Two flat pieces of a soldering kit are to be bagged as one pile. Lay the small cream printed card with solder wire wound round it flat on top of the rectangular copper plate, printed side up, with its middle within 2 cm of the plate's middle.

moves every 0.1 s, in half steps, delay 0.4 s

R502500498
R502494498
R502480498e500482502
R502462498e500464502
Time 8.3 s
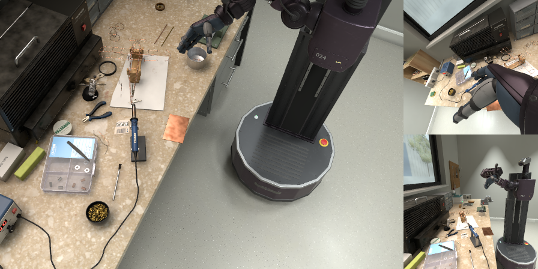C559 R513732463474536410417538540081t513490603i518589604m503590605r489590602l476588586e542711559

R504452498e500456502
R504452498e500458502
R502460500e498462502
R500474500e496472502
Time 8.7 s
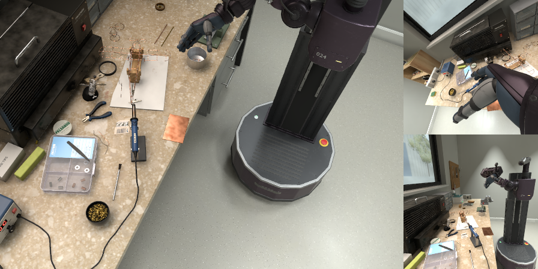C559 R512729463474536410417539540081t513490603i518589604m503590605r489590602l476588586e542709559

hold
hold
hold
hold
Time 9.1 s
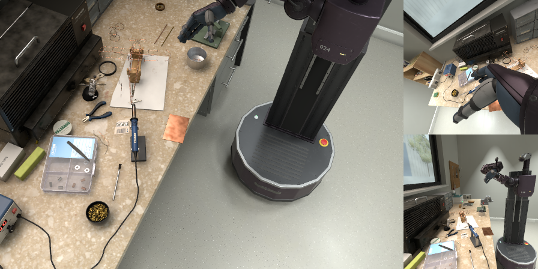C559 R513721463474536410417538540081t513490603i518589604m503590605r489590602l476588586e542700559

R504498498
hold
Rt512507502i500505498m500502500
Rt538530498i502515492m500512498r499506498l499501499
Rt549555484i503521487m500523493r498513494l497503498
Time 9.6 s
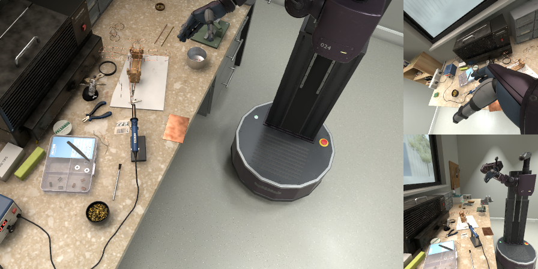C559 R513720463474536410417539540081t513490603i518589604m503590605r489590602l476588586e542698559

Rt534572467i504524482m500530485r497525485l494509493
Rt501568461r497520488l492514488
Rt482545473m500512491r498516488l493513487
Rt482521489m500506495r499508492
Rt490507497i500500499m501504496
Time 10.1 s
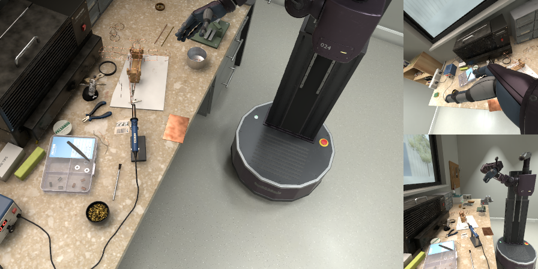C559 R513720463474536410417539540072t550517602i519601599m503603603r489596600l476587586e542698559

Rt495502500i500500499m501503497
R504504496500500496500i500500499m500502498
R507514492495498486500t499501500i501504495e496506500
R513530483488498473500e494510498
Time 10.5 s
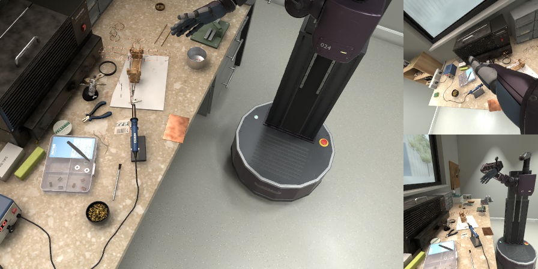C559 R513720463474536410417539540024t551585563i522618585m503625589r486620584l468600575e542698559

R523546477481498455500e490514497
R532560470474500436500t499501500e486520495
R544564465469504420500t497501500e484524495
R550564461464510404500t498501500e482528493
